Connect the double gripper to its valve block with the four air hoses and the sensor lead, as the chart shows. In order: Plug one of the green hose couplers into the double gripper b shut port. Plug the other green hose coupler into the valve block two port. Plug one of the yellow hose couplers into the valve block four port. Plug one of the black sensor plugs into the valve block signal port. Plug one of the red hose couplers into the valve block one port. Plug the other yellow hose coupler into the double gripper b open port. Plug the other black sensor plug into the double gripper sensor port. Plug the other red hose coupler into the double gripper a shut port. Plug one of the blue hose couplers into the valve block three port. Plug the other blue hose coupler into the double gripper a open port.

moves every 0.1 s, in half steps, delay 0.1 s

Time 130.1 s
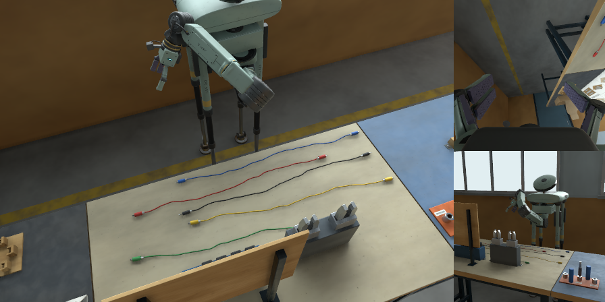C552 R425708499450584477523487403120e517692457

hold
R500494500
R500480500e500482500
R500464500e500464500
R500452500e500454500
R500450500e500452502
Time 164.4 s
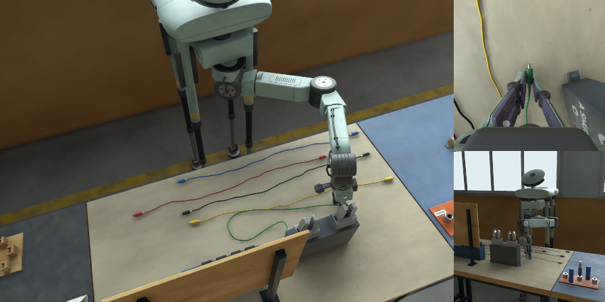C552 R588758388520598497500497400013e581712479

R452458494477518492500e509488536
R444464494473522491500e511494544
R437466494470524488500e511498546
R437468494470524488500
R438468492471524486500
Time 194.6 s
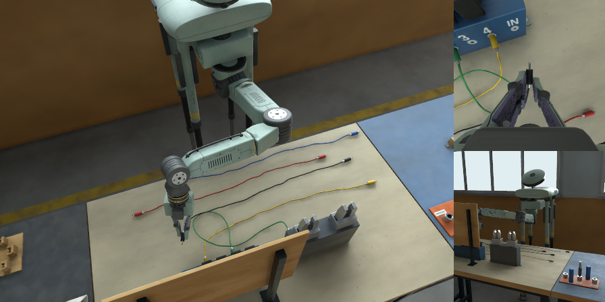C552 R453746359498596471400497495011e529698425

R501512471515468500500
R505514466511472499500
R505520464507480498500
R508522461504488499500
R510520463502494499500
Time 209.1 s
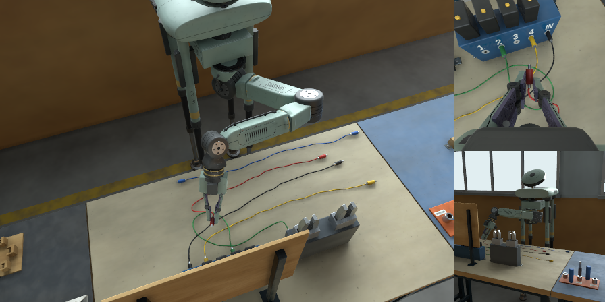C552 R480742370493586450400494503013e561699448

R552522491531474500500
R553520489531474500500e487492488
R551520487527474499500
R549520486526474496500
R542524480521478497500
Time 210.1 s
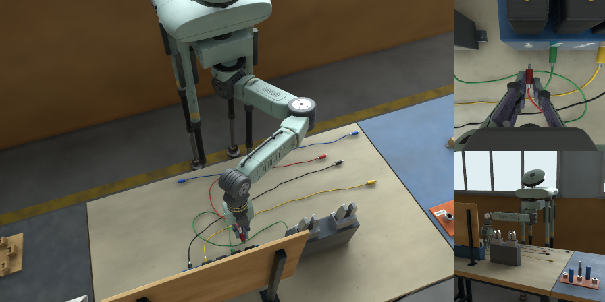C552 R501753359506598483404500470013e554702439

R503504490
Re499494502
hold
hold
R500500500
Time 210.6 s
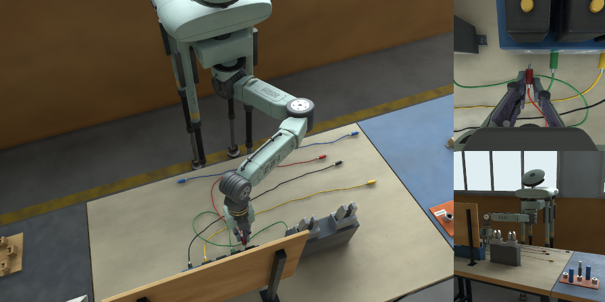C552 R501754358506598483404501470013e553701439

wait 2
R502500494499498502500
R505500489
R507500481
R508500479498498499500
R508500479
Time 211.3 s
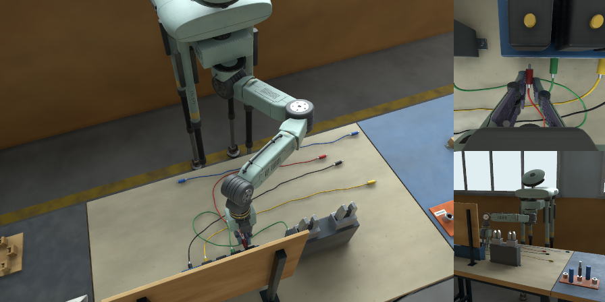C552 R502754355505598483405500469013e552702438

R506500483
R504500485
R504500485
R504500485
R504500485
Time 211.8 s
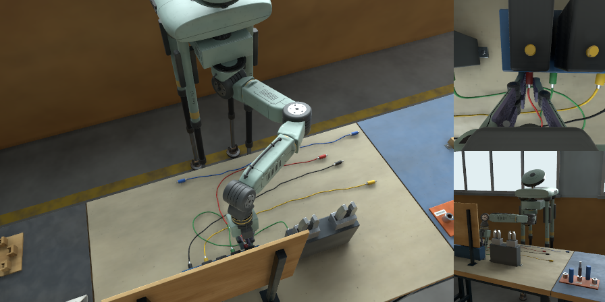C552 R503754351506598483405500469013e550703436

R507500481
R508500479
hold
R505500483
R503500490
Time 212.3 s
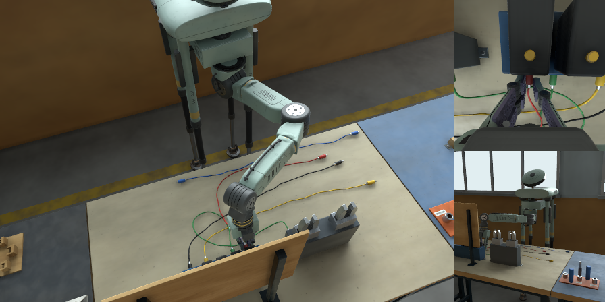C552 R503754351505599485405500469013e549703435

R501500498e510494509
R500500500e508490508
hold
hold
hold
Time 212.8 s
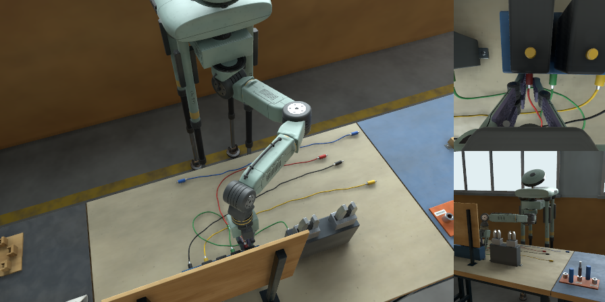C552 R503754351506598483405500469013e550702436

hold
R500500500
R499500504
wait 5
R499500502502500501510
R499500502502500501509
hold
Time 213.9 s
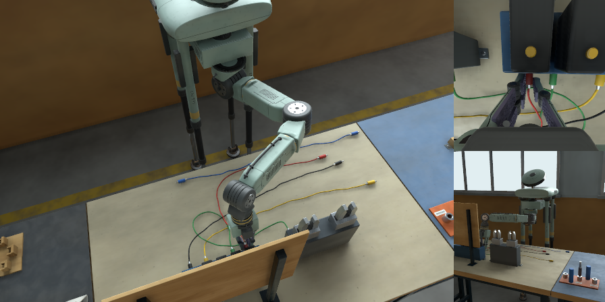C552 R503754351506598482405500468013e550702436

hold
hold
hold
hold
hold
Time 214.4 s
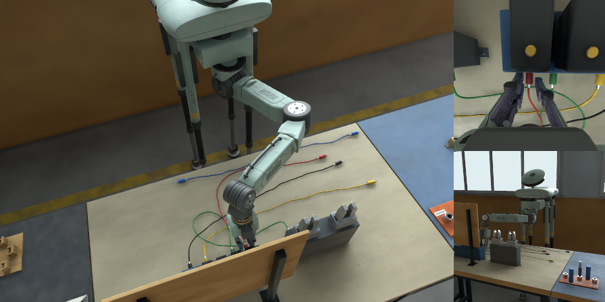C552 R503754351506598482405500469022e550702436

R499494504
R497484510498500499512
R497472518
R500462525498498499500
R510460532494494500500
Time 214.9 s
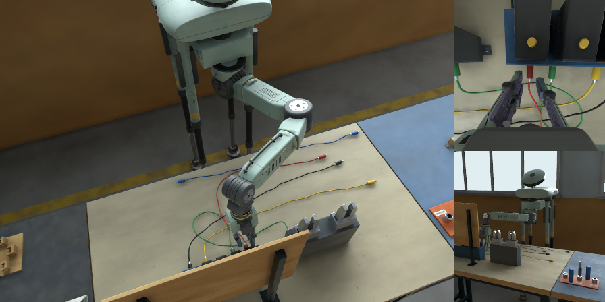C552 R503749354506598481405500468033e552700439

R523462537486488498500
R543470540480482499500e554478562
R557478542474480497500e559482573
R566486542471478499500e563492583
R568488541471476501500e560500586
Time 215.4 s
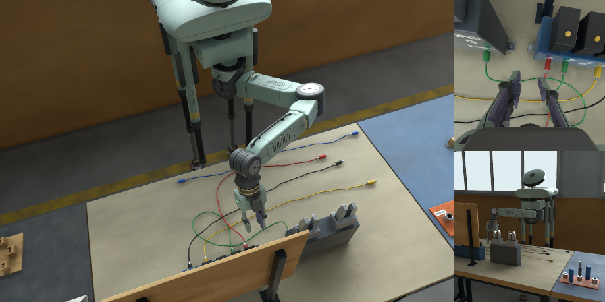C552 R515741365512592463411493455034e566695455

R568488541468476502500e555502591
R572488542468476502500e553508597
R572488542468478502500e547518595
R572488540470478505500e541522596
R578492541474476506500e535524596
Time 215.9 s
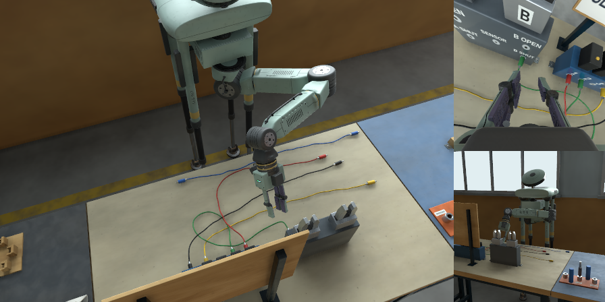C552 R533738376520579442423476441034e579698480

R585492539478474507500e525522587
R594494537484472506500e519522579
R602498535490468508500e514522572
R606500536494466507500e509520560
R609500535496466507500e507514560
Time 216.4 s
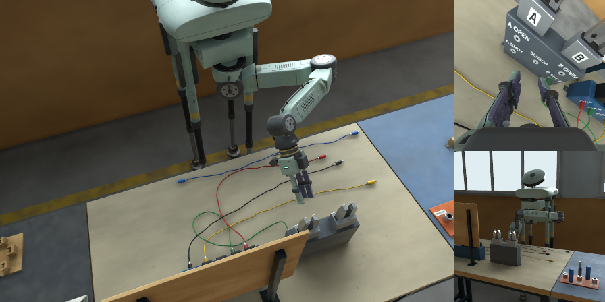C552 R558737385531572438442463427034e584704501

R607502534496468509500e503512552
R607504534497466510500e502512546
R597506534503468511500e501510529
R586510533509472515500e499500520
R576514532515474521500
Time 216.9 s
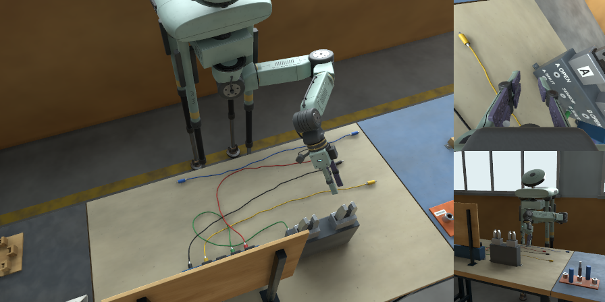C552 R584738394540576449469459415034e584707511

R570516533519476522500
R563516529521478522500
R565518529523476523500e499488479
R566516532525474521500e498484475
R564516531526474519500e498486468
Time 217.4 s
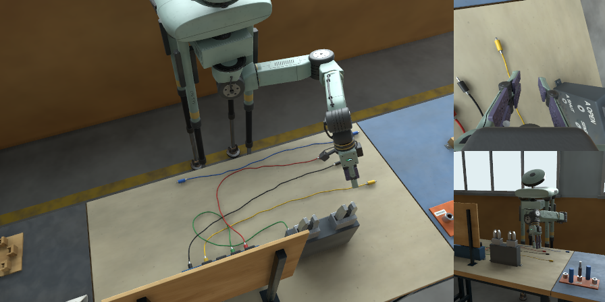C552 R602742402531591473496473404034e584705507

R564516531525474517500e498488462
R563516529525474515500e496490460
R559516528523476514500e496488453
R550514523520480511500
R537508518515486506500
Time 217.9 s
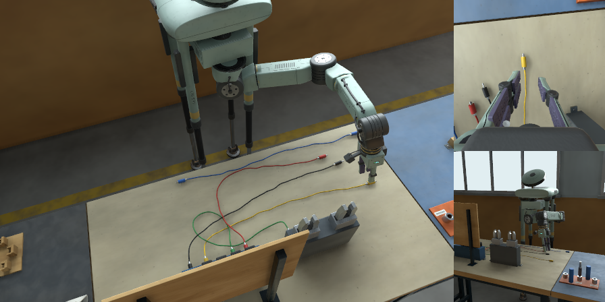C552 R617747410520598498519494402034e583703497

R522504512510490503500
hold
R504500501
hold
hold
